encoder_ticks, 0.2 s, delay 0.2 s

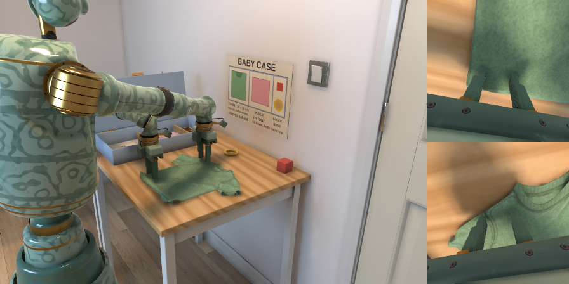R joints 79 -19 -86 11 -130 88 6, 595 11 33, 0 1 -100, 0 -100 -1, 40. L joints 62 15 -86 106 92 -115 124, 360 10 28, 0 0 -100, -2 -100 0, 40. Torso joints 299. Base. Camera -121 -1056 592, 54 76 -36, 81 -58 0
2952,1829,1074,2177,571,3049,2118,40,2753,2224,1074,3250,3096,740,3464,40,299,0,0,2048

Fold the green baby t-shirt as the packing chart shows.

2942,1912,1077,2354,520,3058,2215,40,2749,2226,1071,3261,3075,742,3470,40,299,0,0,2048
